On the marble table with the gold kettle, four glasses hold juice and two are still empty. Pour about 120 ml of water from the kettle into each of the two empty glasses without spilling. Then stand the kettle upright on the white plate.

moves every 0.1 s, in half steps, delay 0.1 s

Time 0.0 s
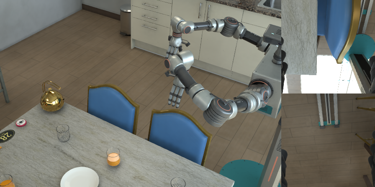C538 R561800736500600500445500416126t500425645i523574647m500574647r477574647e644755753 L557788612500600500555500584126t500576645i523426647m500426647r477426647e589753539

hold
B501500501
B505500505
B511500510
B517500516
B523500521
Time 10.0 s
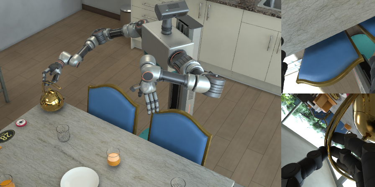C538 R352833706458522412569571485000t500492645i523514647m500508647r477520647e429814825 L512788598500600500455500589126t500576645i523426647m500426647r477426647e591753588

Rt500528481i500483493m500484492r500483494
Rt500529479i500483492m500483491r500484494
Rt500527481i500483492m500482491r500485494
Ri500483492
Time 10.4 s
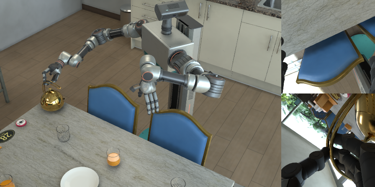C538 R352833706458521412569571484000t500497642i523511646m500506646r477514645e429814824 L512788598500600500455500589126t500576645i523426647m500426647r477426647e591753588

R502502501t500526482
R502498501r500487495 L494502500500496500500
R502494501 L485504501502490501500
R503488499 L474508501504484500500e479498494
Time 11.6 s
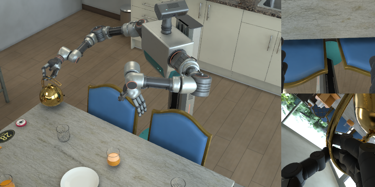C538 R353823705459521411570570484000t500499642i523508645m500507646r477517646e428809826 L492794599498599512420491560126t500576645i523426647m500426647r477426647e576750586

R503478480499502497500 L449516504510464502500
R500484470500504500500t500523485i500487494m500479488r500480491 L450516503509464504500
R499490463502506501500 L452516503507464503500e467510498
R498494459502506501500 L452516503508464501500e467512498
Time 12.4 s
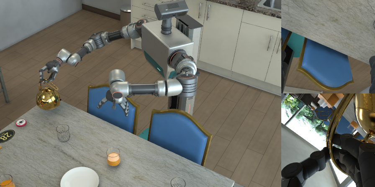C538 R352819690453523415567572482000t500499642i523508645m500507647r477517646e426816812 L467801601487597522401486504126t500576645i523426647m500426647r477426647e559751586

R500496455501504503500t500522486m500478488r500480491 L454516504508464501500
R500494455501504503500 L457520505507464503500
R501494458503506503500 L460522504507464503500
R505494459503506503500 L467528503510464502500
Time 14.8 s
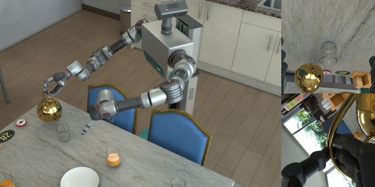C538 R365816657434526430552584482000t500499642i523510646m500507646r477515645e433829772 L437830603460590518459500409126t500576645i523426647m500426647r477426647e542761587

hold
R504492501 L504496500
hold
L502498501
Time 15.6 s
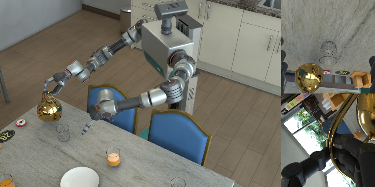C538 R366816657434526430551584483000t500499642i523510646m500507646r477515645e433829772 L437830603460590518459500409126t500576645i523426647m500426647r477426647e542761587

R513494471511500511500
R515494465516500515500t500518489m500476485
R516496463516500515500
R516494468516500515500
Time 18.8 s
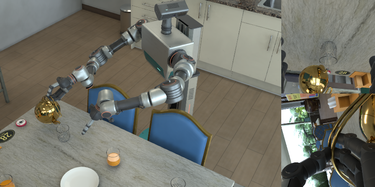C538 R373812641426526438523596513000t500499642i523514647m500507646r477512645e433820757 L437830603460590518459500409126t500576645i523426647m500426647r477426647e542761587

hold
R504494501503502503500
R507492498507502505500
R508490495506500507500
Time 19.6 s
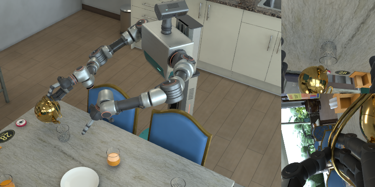C538 R375812640425526440519597517000t500499642i523514647m500507646r477512644e433819756 L437830603460590518459500409126t500576645i523426647m500426647r477426647e542761587

hold
hold
hold
hold
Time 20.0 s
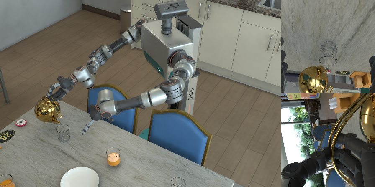C538 R375811640425526439519597518000t500499642i523514647m500507646r477512644e433818756 L437830603460590518459500409126t500576645i523426647m500426647r477426647e542761587

hold
hold
hold
hold
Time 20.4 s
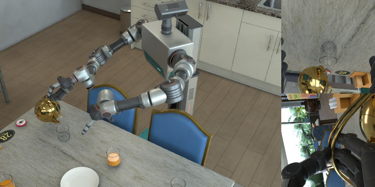C538 R375811640425526439519597518000t500499642i523514647m500507646r477512644e433818756 L437830603460590518459500409126t500576645i523426647m500426647r477426647e542761587

Rt500522484i500477489r500486493
hold
hold
hold
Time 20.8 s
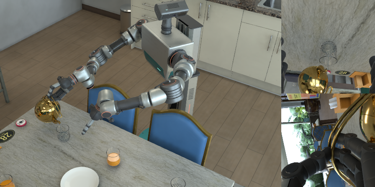C538 R375811640425526439519597518000t500499642i523514647m500507646r477512644e433818756 L437830603460590518459500409126t500576645i523426647m500426647r477426647e542761587

hold
hold
hold
hold
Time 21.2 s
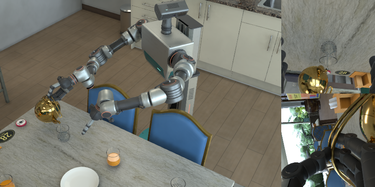C538 R375811640425526440519597518000t500499642i523514647m500507646r477512644e433818756 L437830603460590518459500409126t500576645i523426647m500426647r477426647e542761587

hold
hold
hold
hold
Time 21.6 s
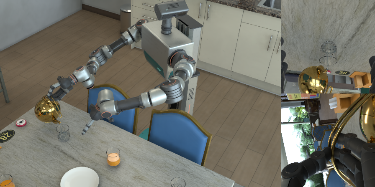C538 R375811640425526440519597518000t500499642i523514647m500507646r477512644e433818756 L437830603460590518459500409126t500576645i523426647m500426647r477426647e542761587

hold
hold
hold
hold
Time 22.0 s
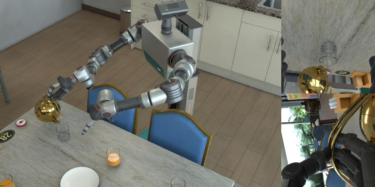C538 R375811640425526440519597518000t500499642i523514647m500507646r477512644e433818756 L437830603460590518459500409126t500576645i523426647m500426647r477426647e542761587

hold
hold
hold
R504492500505500504500
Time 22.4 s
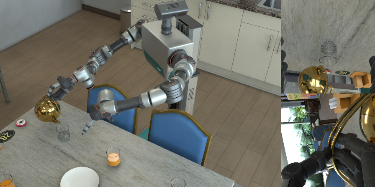C538 R375811640425526440519597518000t500499642i523514647m500507646r477512644e433818756 L437830603460590518459500409126t500576645i523426647m500426647r477426647e542761587

R506490496506500507500t500522485
R508490495508500507500
R508492495508500507500
hold
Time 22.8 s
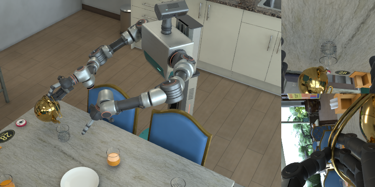C538 R375811639424526440517596521000t500499642i523515647m500507646r477511644e433817755 L437830603460590518459500409126t500576645i523426647m500426647r477426647e542761587

hold
hold
hold
hold
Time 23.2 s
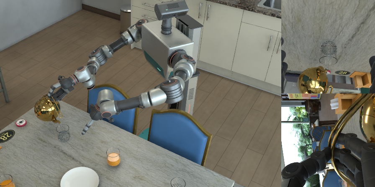C538 R376810639424526441515596522000t500499642i523515647m500507646r477511644e433817754 L437830603460590518459500409126t500576645i523426647m500426647r477426647e542761587

hold
hold
hold
hold
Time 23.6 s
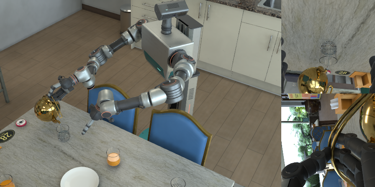C538 R376810639424526441515596522000t500499642i523515647m500507646r477511644e433817754 L437830603460590518459500409126t500576645i523426647m500426647r477426647e542761587

hold
hold
hold
hold
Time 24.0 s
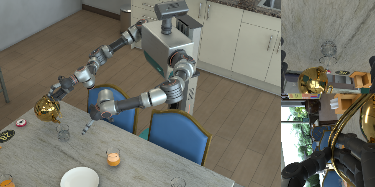C538 R376811639424526441515596522000t500499642i523515647m500507646r477511644e433817754 L437830603460590518459500409126t500576645i523426647m500426647r477426647e542761587

Rt500521486i500476488
hold
R500498504498500499500
R496500509493500495500
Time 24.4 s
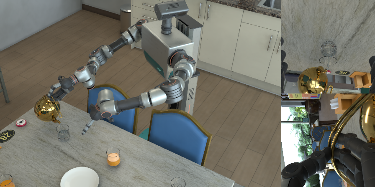C538 R376811639424526441516596522000t500499642i523514647m500507646r477511644e433817754 L437830603460590518459500409126t500576645i523426647m500426647r477426647e542761587

R490504515489500489500
R484506520484500485500
R483512523481500482500
R483512523479500482500
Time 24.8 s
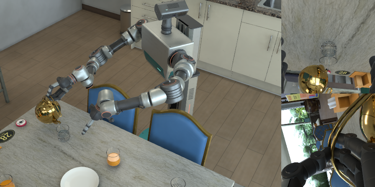C538 R373813642426527438525596511000t500499642i523514647m500507646r477512644e433820757 L437830603460590518459500409126t500576645i523426647m500426647r477426647e542761587

R480508525477500481500
R479506526477502481500
R479498526477500481500
R479488526479500482500i500479489r500484492
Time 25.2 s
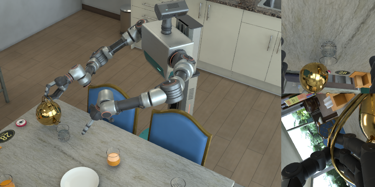C538 R368816647430526434540592494000t500499642i523513647m500507646r477513644e433824763 L437830603460590518459500409126t500576645i523426647m500426647r477426647e542761587

R479462526479500482500
R483440523481500482500
R486420520484500485500
R487414518486500486500i500481491
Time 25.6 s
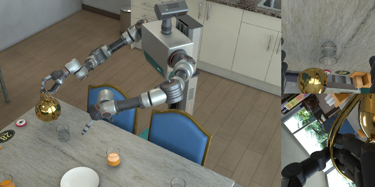C538 R364809652433526430551584483000t500499642i523512646m500507646r477513645e431824767 L437830603460590518459500409126t500576645i523426647m500426647r477426647e542761587

R491430514489500489500
R495454509492500493500
R499476504
Ri500483492r500481491
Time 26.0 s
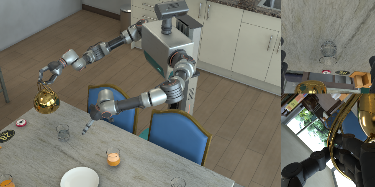C538 R362795655435525428557579476000t500499642i523511646m500507646r477514645e428817768 L438830603460590518459500409126t500576645i523426647m500426647r477426647e542761587

R504496501498500499500
hold
hold
R502488501e504496495 L502492501e500492500
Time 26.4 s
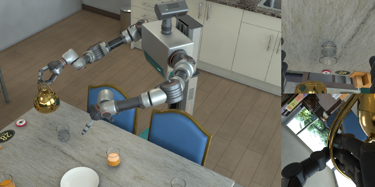C538 R361795655436525428557578476000t500499642i523511646m500507646r477514645e427817768 L437830603460590518459500409126t500576645i523426647m500426647r477426647e542761587

R502476501e504484495 L502480501e500480500
R504462501e501468498 L502466501e500468500
R503452503e498458499 L504456501e502460501
R503442503e496452499 L504446501e502454501
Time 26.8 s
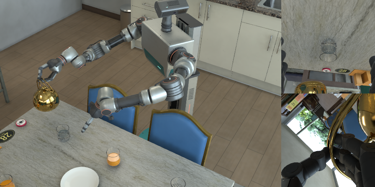C538 R361791654436525428557578476000t500499642i523511646m500507646r477514645e428813767 L437826603460590518459500409126t500576645i523426647m500426647r477426647e542757587

R501448503e498454499 L502450501e502458501
R502452501499500497500e498456499 L502454501e500458500
R502458501i500484493r500481490e500460500 L502460501e500460500
R504456501e500460500 L501460503e500462500
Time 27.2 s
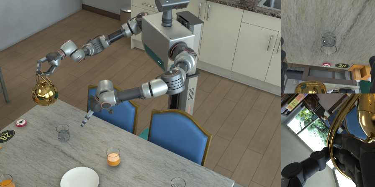C538 R361779655436525428558578476000t500499642i523510646m500507646r477514645e427803767 L438814603460590518459500409126t500576645i523426647m500426647r477426647e543747587

R504456501e500460500 L502460501e500460500
R502454501e500458500 L502458501e500460500
R502456501498500499500e500458500 L502460501e500460500
R504452501e500458500 L502458501e500458500
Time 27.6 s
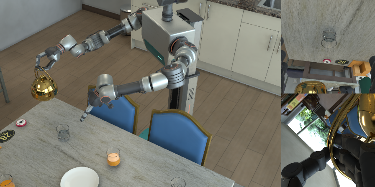C538 R361770655436525428558578476000t500499642i523510646m500507646r477514645e428795767 L437805603460590518459500409126t500576645i523426647m500426647r477426647e543739587

R503454503e500458500 L502458501e500458500
R501452503e500456500 L502454501e500458500
R502458501e500458500 L502460501e500458500
R504466501e502464501 L502470501e498462499
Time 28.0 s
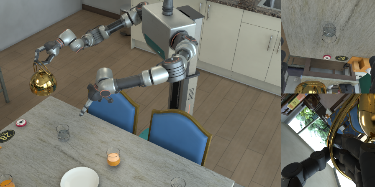C538 R361761655436525428558578475000t500499642i523510646m500507646r477514644e428785767 L437796603460590518459500409126t500576645i523426647m500426647r477426647e543729587

R504480501e504482501 L502482501e500478500
Re500494500 L502494501
hold
Rt500521486i500485493m500480489r500480489
